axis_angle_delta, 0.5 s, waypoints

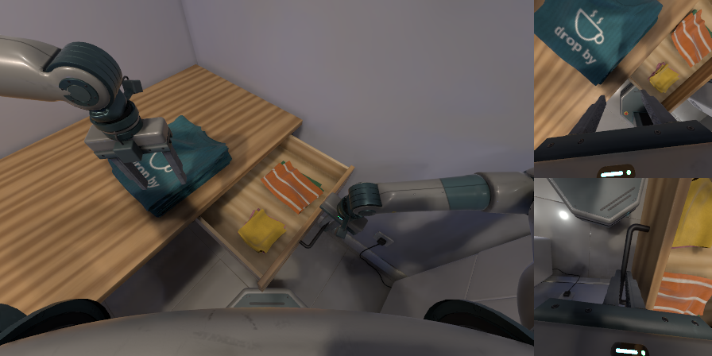R 415 -206 711, 12 15 -98, 63 75 19, 12. L 412 253 1004, 0 0 -100, 17 -99 0, 81. Base. Head 0 55. Camera 126 0 1425, 57 0 -82, 0 -100 0

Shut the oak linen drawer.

right position: 3.0 3.6 0.0; rotation: 0.04 0.02 -1.00 0.3; gripper: 0.0
left position: 0.0 -0.1 0.0
base: 0.0 0.0 0.0
head: 0.1 -0.2
